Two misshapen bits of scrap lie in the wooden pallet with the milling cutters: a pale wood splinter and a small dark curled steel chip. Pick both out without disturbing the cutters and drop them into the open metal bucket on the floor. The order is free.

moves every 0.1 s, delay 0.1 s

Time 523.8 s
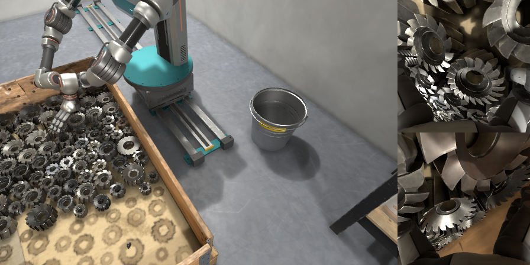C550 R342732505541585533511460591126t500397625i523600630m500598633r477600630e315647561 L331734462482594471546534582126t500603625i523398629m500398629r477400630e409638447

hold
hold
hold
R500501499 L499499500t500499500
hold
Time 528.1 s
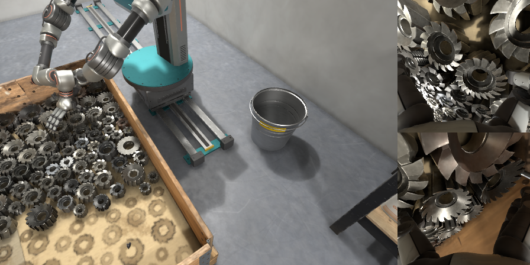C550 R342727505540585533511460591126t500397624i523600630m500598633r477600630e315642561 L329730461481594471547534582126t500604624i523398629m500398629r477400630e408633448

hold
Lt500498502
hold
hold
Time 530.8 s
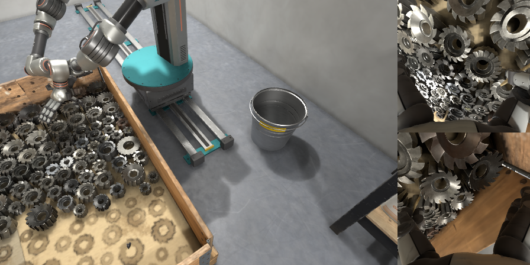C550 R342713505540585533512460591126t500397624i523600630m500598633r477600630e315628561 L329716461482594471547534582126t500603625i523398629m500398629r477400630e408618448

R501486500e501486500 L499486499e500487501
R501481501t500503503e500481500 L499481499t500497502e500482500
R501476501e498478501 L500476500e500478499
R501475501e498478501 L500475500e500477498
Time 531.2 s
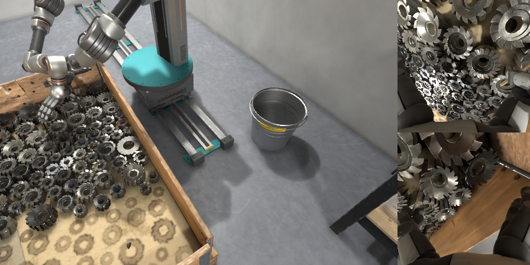C550 R342707505540585533512460591126t500397624i523600630m500598633r477600630e315623561 L328710461482594472547534582126t500603625i523398629m500398629r477400630e408613448

R501478501e499479500 L499478499e500479500
R501480501t500503502e501480500 L499480499e500481501
R501480500e501480500 L499480499e500480501
R501480501e501480499 L499480499t500498502e500480500
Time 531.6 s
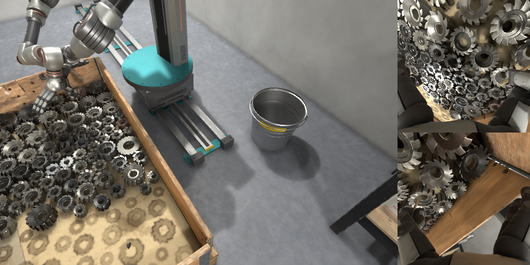C550 R341697505540586533512460591126t500397625i523600630m500598633r477600630e314613561 L329699461482594471547534582126t500602625i523398629m500398629r477400630e408603447

R501480501e500480500 L500480500e500480500
R501482501e501481500 L500482500e500481501
R501482500e501481499 L499482499e499481501
R501481500e501481500 L499482499e500481501
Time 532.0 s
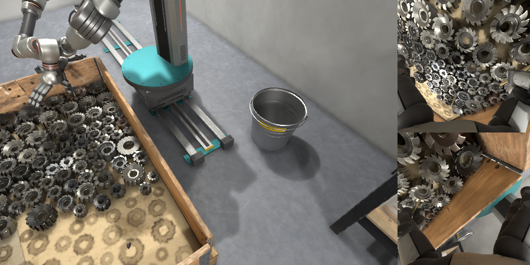C550 R341687505540586533511460591126t500398625i523600630m500598633r477600630e314602561 L329689461482594471547534582126t500603624i523398629m500398629r477400630e408592447

R501480501e500481500 L499480500e500481501
R502481501e500481500 L500480500e500481501
R501481501e501481500 L500481499t500497503e500481500
R501481500e501480500 L499482499e500481501
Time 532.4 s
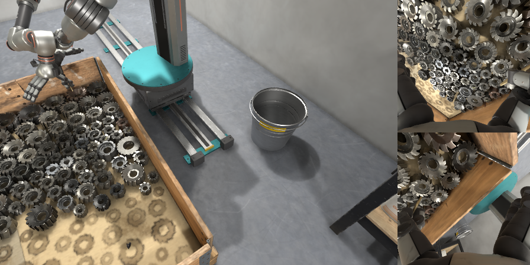C550 R342680505540586533512460591126t500398625i523600630m500598633r477600630e314596561 L329682461482594471547534582126t500603624i523398629m500398629r477400630e408586447

R501483500e502481499 L499484500e499482502
R501489501e504484498 L500489500e499485504
R501495501 L500495500
hold
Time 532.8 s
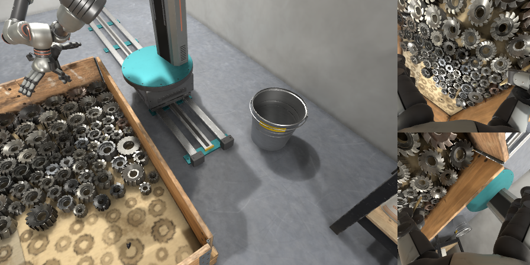C550 R341673505540585533512460591126t500398625i523600630m500598633r477600630e315588561 L329675461482594471547534582126t500603625i523398629m500398629r477400630e408578448

hold
hold
hold
B500500501
L499500499 B500500504
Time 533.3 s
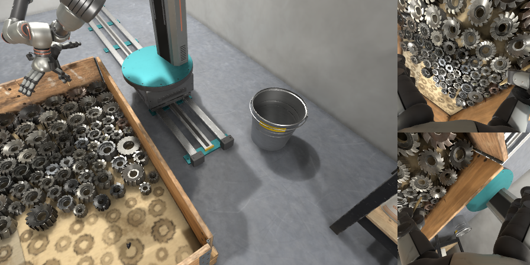C550 R341672505540585533511460591126t500398625i523600630m500598633r477600630e315587561 L329674461482594471547534582126t500603625i523398629m500398629r477400630e408578448

Lt500497502 B500501509
B501502514
B501503520
B500504525
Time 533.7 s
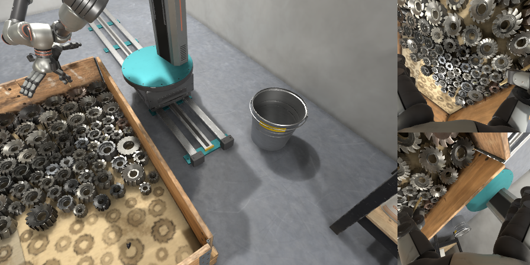C550 R343672502539585534509460591126t500398625i523600630m500598633r477600630e315587557 L331674458482594471545534583126t500602625i523398629m500398629r477400630e411578447

Rt500502503 B501505530
B502506535
Rt500503503 B502507540
B502509544
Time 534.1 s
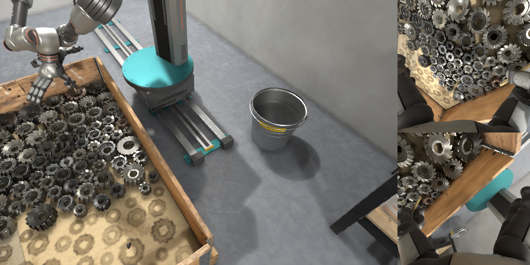C550 R351672493536585537501460592126t500397625i523600630m500598633r477600630e318587545 L343674448485594469537534586126t500602625i523398629m500398629r477400630e423578444

R502500501 B503510548
B504510553
B504511557
B505513561
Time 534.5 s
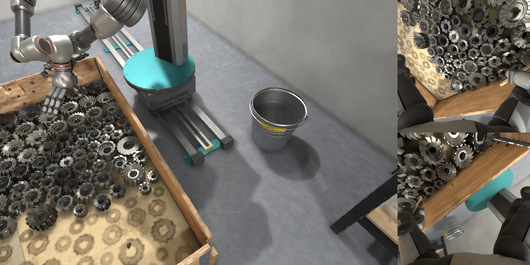C550 R365672478530585542488460591126t500398625i523600630m500598633r477600630e325587525 L364675432490594468524534591126t500602625i523398629m500398629r477400630e444578440

B507514564
Rt500502502 B509515568
Rt500502501 Lt500498502 B510516571
B511517574
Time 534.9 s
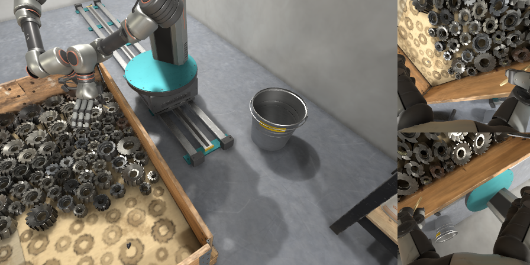C550 R390672458520585548468460586126t500398625i523600630m500598633r477600630e343587491 L400675413497594466503534594126t500602625i523398629m500398629r477400630e480578439

B513517576
B515517578
B517517580
B519516582
